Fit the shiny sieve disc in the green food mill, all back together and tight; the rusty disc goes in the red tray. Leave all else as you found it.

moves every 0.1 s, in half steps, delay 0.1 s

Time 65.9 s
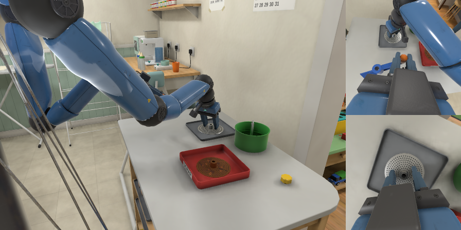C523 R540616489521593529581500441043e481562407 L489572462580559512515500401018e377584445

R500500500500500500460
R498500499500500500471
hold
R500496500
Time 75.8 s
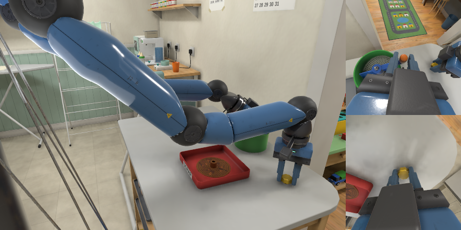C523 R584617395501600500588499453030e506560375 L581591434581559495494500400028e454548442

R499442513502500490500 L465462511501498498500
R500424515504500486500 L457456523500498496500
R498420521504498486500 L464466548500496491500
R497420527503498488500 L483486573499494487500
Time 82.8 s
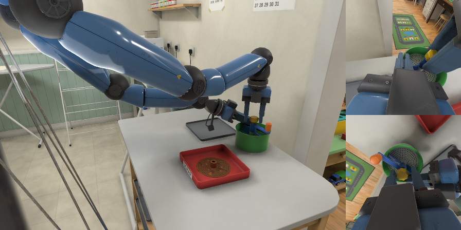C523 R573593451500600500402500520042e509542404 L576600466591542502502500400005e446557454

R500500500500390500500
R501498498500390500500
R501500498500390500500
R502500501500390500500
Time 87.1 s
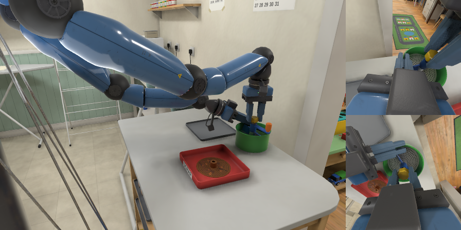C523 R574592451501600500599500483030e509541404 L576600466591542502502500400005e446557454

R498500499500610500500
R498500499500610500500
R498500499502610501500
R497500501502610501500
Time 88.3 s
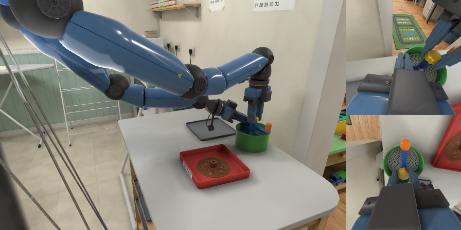C523 R574592451501600499416500446030e509541404 L576600466591542502502500400005e446557454

R497500503502610501500
R498500504502608501500
R498500504500608500500
R498500504501584498500
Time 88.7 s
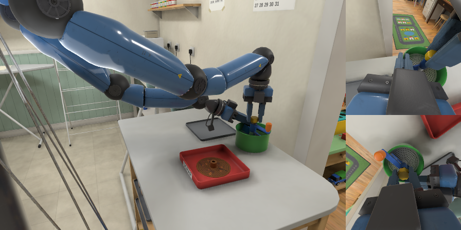C523 R574592451500600500407500536030e509540405 L576600466591542502502500400005e446557454

R498500504503540499500
hold
R499498502500502500500
R499498502500500500500
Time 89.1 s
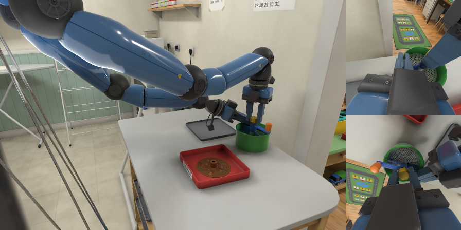C523 R574592451500600500420500561030e509541404 L576600466591542502502500400005e446557454

hold
R499500502500498500512
hold
hold
hold
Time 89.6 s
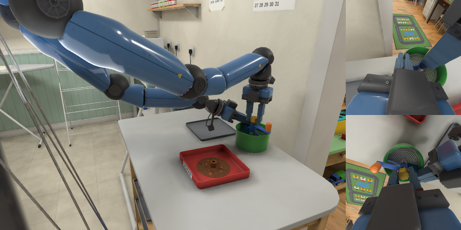C523 R574592451500600500421500561030e509541404 L576600466591542502502500400005e446557454

hold
hold
R500498500500474500500
R500498500500430500500
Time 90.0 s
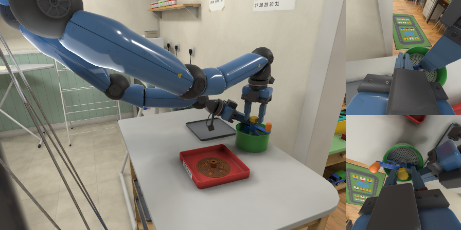C523 R574592451500600500419500559042e509541405 L576600466591542502502500400005e446557454

R502498501500400500500
R502500501500392500500
R501500498500392500500
R501500498500390500500
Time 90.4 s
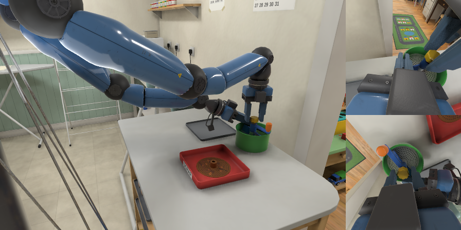C523 R574592451500600500401500489042e509540405 L576600466591542502502500400005e446557454

R501500498500390500500
R500500500500392500500
R500500500500392500500
R500500500500390500500
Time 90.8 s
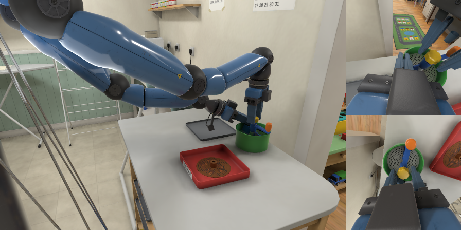C523 R574592451501600500441500419042e509541404 L576600466591542502502500400005e446557454

R501500498500390500500
R501500498500390500500
R500500500499390502500
R500500500498392499500
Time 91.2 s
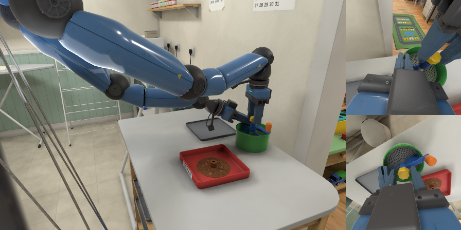C523 R574592451500600500521500402042e509541404 L576600466591542502502500400005e446557454

R500498500500392500500
R500500500500390500500
R503500499500390500500
R501500498500390500500
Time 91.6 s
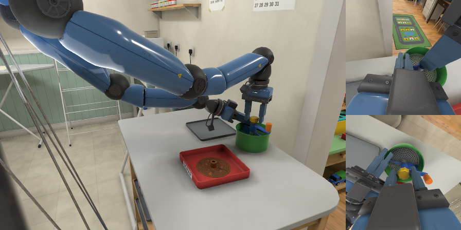C523 R574592451500600500586500449042e509541404 L576600466591542502502500400005e446557454

R500498500500390500500
R500498500500392500500
R502498501500392500500
R502500501501390498500
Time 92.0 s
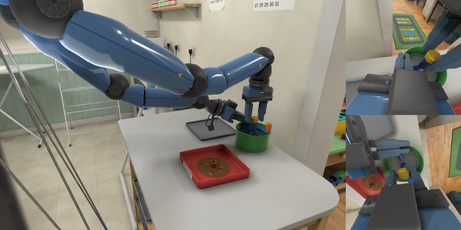C523 R574592451500600500596500529042e509540404 L576600466591542502502500400005e446557454

R500500500501390498500
R501500498498390499500
R501500498498390499500
R500500500500390500500
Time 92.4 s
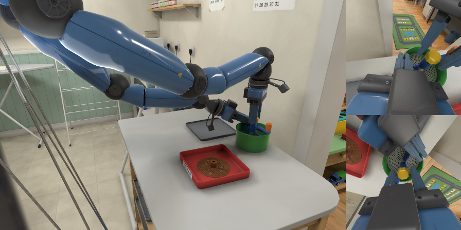C523 R574592451500600500542500591042e509540405 L576600466591542502502500400005e446557454

R500500500500416500500
R500498500500460500500
hold
hold
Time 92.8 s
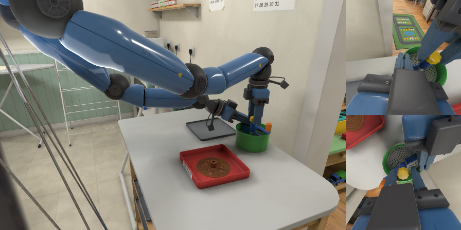C523 R574592451500600500494500600042e509540405 L576600466591542502502500400005e446557454

hold
R501500498500500500460
R501500498500500500460
R501500498500500500460
R500500500
R500500500500500500462
hold
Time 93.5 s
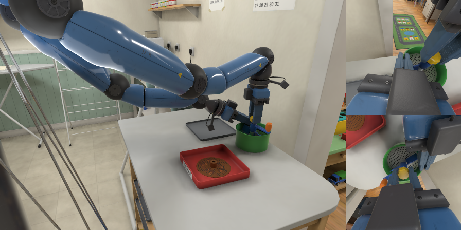C523 R574592451500600500494500600030e509540405 L576600466591542502502500400005e446557454

R499500502500526500500
R500500500500570500500
R500500500502598501500
R499500502502608501500
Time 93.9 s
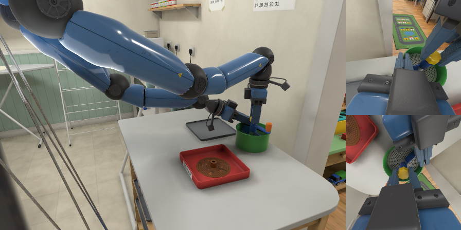C523 R574592451500600500528500596030e510540405 L576600466591542502502500400005e446557454

R499500502500610500500
R501500503500610500500
R501500503502610501500
R501500503503610499500
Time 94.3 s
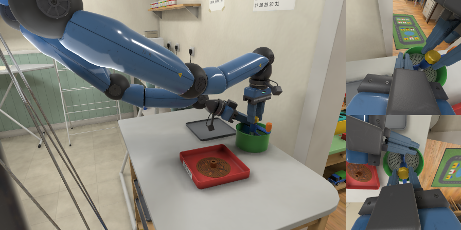C523 R574592451500600500590500544030e510540405 L576600466591542502503500400005e446557454

R501500503501610498500
R501500503500610500500
R501500503501608498500
R501500503501608498500
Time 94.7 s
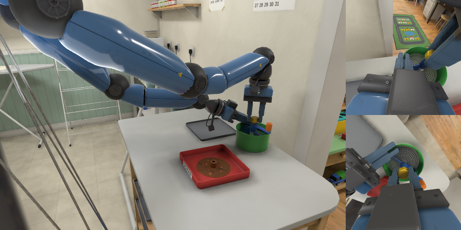C523 R574592451500600500593500463030e510540405 L576600466591542503503500400005e446557454

R501500503501610498500
R501500503501610498500
R502500501501610498500
R502500501501610498500
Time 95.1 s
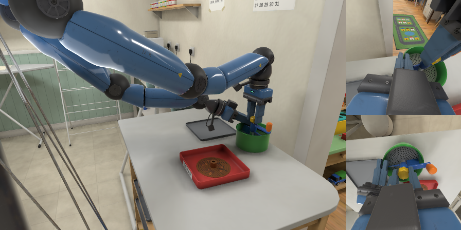C523 R574592451500600500535500406030e510540405 L576600466591542503503500400005e446557454

R502500501500610500500
R502500501500610500500
R502500501501608498500
R500500500501610498500
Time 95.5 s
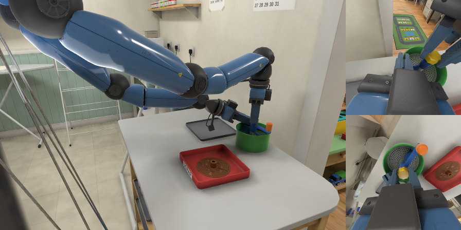C523 R574592451500600500454500411030e510540405 L576600466591542503503500400005e446557454

R500500500500610500500
R500500500500610500500
R500500500500610500500
R500500500500610500500
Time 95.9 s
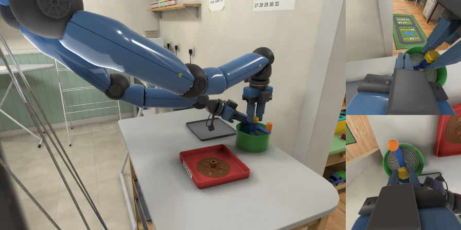C523 R574592451500600500403500474030e509540405 L576600466591542502503500400005e446557454

R500500500500610500500
R500500500500610500500
R500500500500584500500
R498500499500540500500
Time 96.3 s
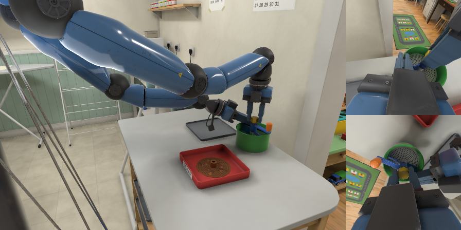C523 R574592451500600500415500553030e510540405 L576600466591542502503500400005e446557454

hold
hold
R498500499500500500512
hold
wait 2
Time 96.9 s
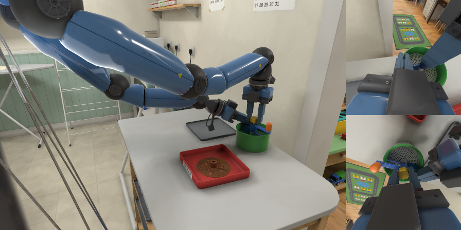C523 R574592451501600500421500561030e509540405 L576600466591542502503500400005e446557454

hold
hold
R500500500500492500500
R502500501500452500500
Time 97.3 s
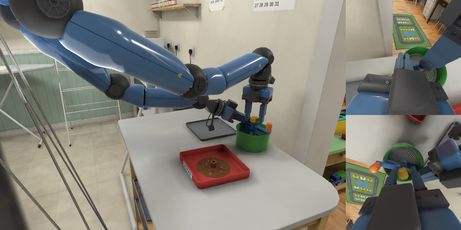C523 R574593451500600500420500560042e509541405 L576600466591542502503500400005e446557454

R502498501500412500500
R500498500500394500500
R501500498500392500500
R501500498500390500500
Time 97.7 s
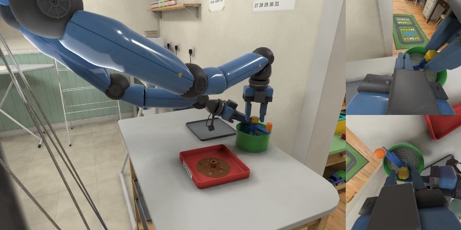C523 R574592451500600500400500499042e509540405 L576600466591542502503500400005e446557454

R500498500500390500500
R500498500500392500500
R500500500500390500500
R500500500500390500500
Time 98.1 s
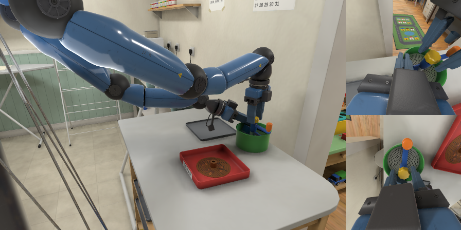C523 R574592451500600500433500426042e509540405 L576600466591542502503500400005e446557454

R500500500500390500500
R500498500500390500500
R501498498498390499500
R501500498498392499500
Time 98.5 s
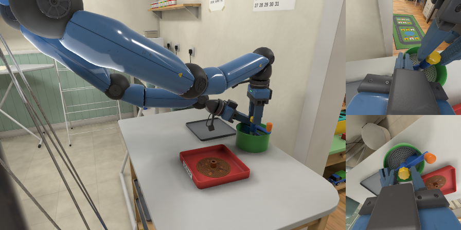C523 R574592451500600500510500401042e510540405 L576600466591542502503500400005e446557454

R500500500500390500500
R500500500500390500500
R500500500500390500500
R500500500500390500500
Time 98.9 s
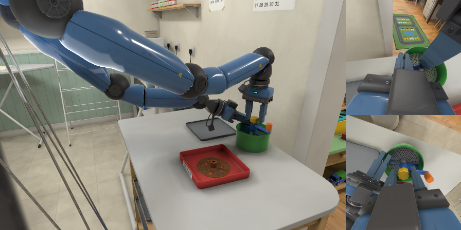C523 R575592451500600500581500441042e510540405 L576600466591542502503500400005e446557454

R500498500500392500500
R500498500500392500500
R500500500498390499500
R500500500498390499500
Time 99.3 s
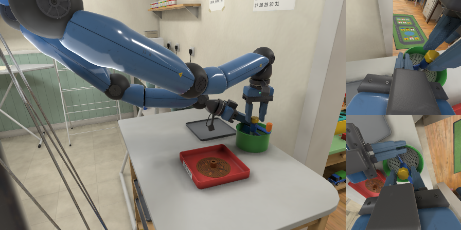C523 R575592451500600500598500520042e510540405 L576600466591542502503500400005e446557454

R500500500500392500500
R501498498500390500500
R499500497500390500500
R500500500500392500500
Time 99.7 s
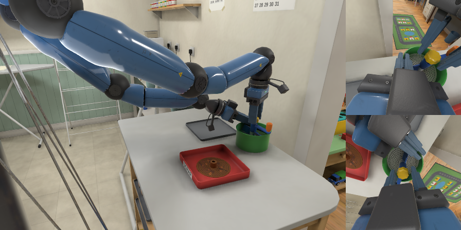C523 R575592451500600500551500586042e510540405 L576600466591542502503500400005e446557454

R500500500500398500500
R500498500500436500500
R500500500500478500500
hold
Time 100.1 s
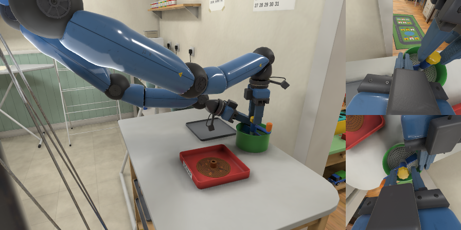C523 R575592451500600500494500600042e510540405 L576600466591542502503500400005e446557454

hold
R500498500500500500460
R500498500500500500460
R500500500500500500460
R498500499500500500467
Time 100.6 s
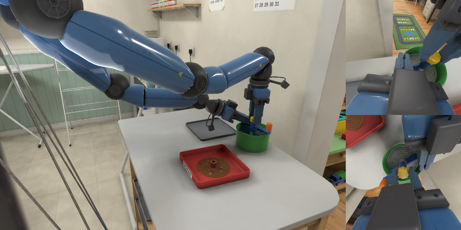C523 R575592451500600500494500600030e510540405 L576600466591542502503500400005e446557454

hold
hold
R499500502500508500500
R499500502500546500500
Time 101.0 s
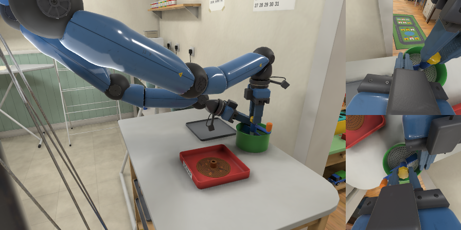C523 R575592451500600500495500600030e510540405 L576600466591542502503500400005e446557454

R499500502500588500500
R499500502500608500500
R499500502500610500500
R499500502500610500500
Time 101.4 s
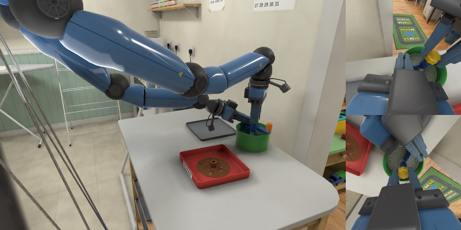C523 R575592451500600500556500583030e510540405 L576600466591542503503500400005e446557454

R499500502501612498500
R501500503501612498500
R501500503502610501500
R501500503503610499500
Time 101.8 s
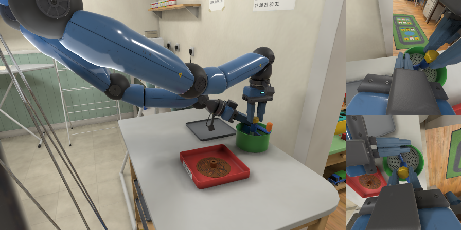C523 R574592451500600500599500514030e510540405 L576600466591542503503500400005e446557454

R501500503501610498500
R503500503500612500500
R503500503501612498500
R503502503501612498500
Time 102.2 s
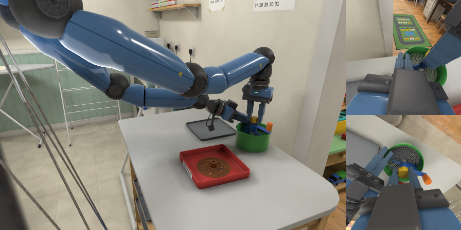C523 R574592451500600499577500436030e510540405 L576600466590542503503500400005e446557454

R503502503501610498500
R504500502501610498500
R504500502501612498500
R504500502501612498500
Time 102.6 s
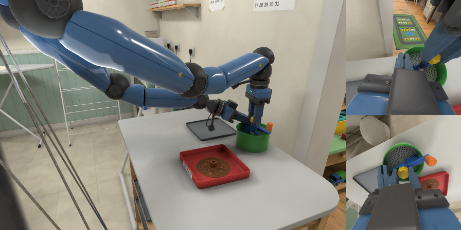C523 R574592451500600500505500400030e510540405 L576600466591542503503500400005e446557454

R502500501501610498500
R502500501501610498500
R503500499500610500500
R503500499500610500500
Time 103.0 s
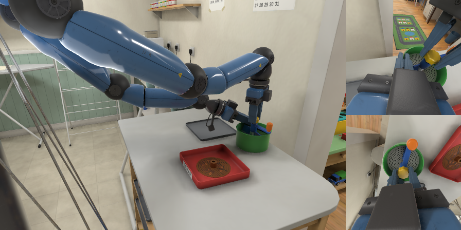C523 R574592451500600500429500429030e510540405 L576600466591542503503500400005e446557454

R503500499500610500500
R503500499500610500500
R501500498500610500500
R501500498500610500500
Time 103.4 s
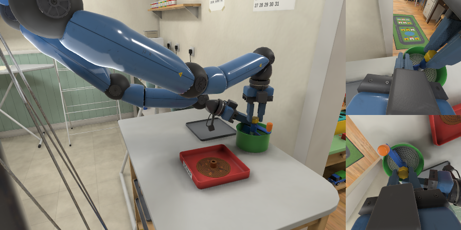C523 R575592451500600500400500505030e510540405 L577600466591542503503500400005e446557454

R501500498500602500500
R498500499500564500500
R498500499500524500500
hold
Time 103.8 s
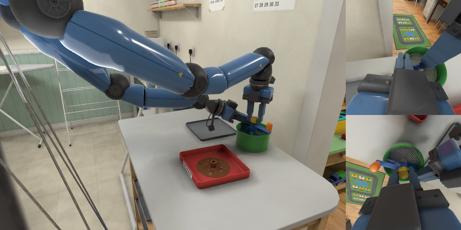C523 R575592451500600500420500560030e510540405 L577600466591542503503500400005e446557454

hold
R498500499500498500512
hold
hold
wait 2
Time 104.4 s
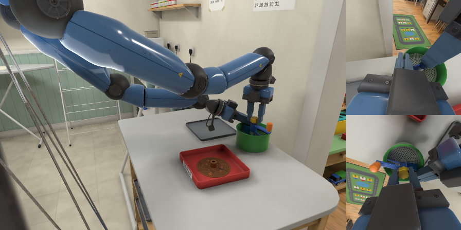C523 R575592451500600500421500561037e510540405 L577600466591542503503500400005e446557454

R500500500
R500500500500492500500
R500498500500456500500
R500498500500416500500
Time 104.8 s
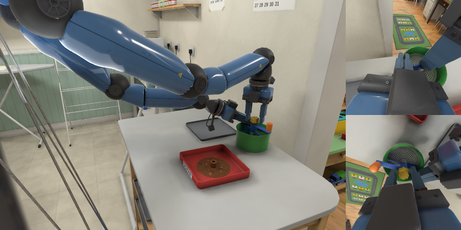C523 R575593451500600500417500555042e510540405 L577600466591542503503500400005e446557454

R500498500500396500500
R500500500500392500500
R500500500500392500500
R500500500500394500500
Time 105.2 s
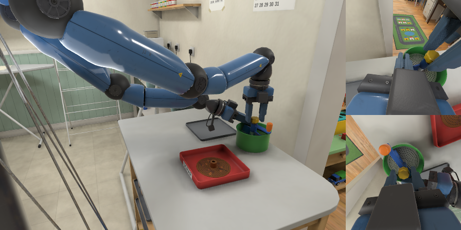C523 R575593451500600500404500471042e510540405 L577600466591542503503500400005e446557454

R500498500500394500500
R500498500500392500500
R500500500500392500500
R500500500500394500500
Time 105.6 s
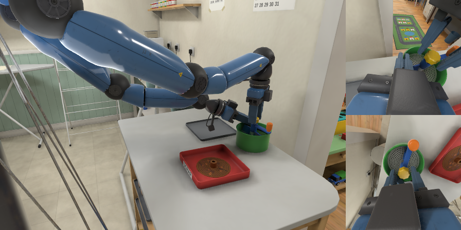C523 R575592451500600500447500415042e510540405 L577600466591542503503500400005e446557454

R500500500500394500500
R498498499500392500500
R498498499500392500500
R500500500500394500500
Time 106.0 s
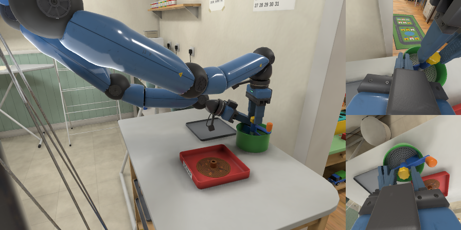C523 R575592451500600500525500403042e510540405 L577600466591542503503500400005e446557454

R500500500500394500500
R500500500500394500500
R500500500501392498500
R500498500501392498500
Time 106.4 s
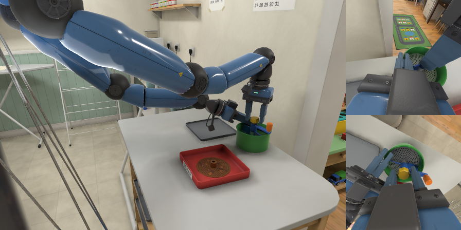C523 R575593451500600500587500452042e510540405 L577600466591542503503500400005e446557454

R501498498498394499500
R500498500498394499500
R500500500500394500500
R498500499500394500500
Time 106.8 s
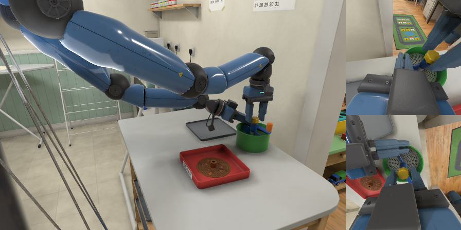C523 R575592451500600500592500540042e510540405 L577600466591542503503500400005e446557454

R500500500500392500500
R500500500500392500500
R500498500500394500500
R500498500500394500500
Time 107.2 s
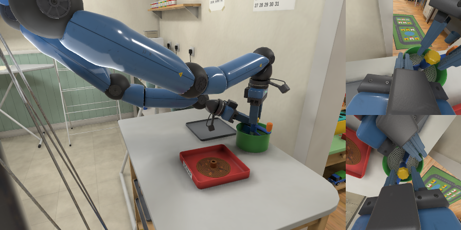C523 R575592451500600500543500590042e510540405 L577600466591542503503500400005e446557454

R500500500500392500500
R500500500501400498500
R500500500501438498500
hold
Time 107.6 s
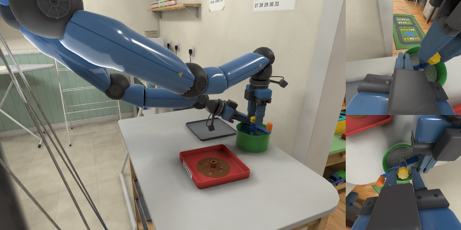C523 R575592451500600500470500596042e510540405 L577600466591542503503500400005e446557454

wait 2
R500498500500500500460
R498498499500500500460
R498500499500500500460
R500500500
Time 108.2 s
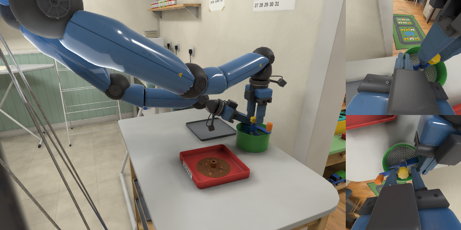C523 R575592451501600500467500594042e510540405 L577600466591542503503500400005e446557454

hold
R500498500500500500469
hold
hold
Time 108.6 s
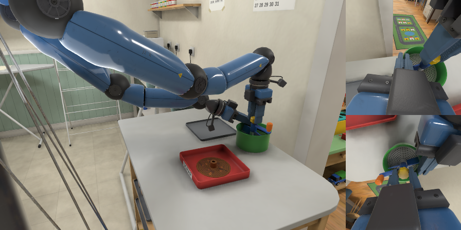C523 R575592451500600500467500594030e510540404 L577600466591542503503500400005e446557454

R500498500500524500500
R500498500500566500500
R500498500500594500500
R500498500500604500500
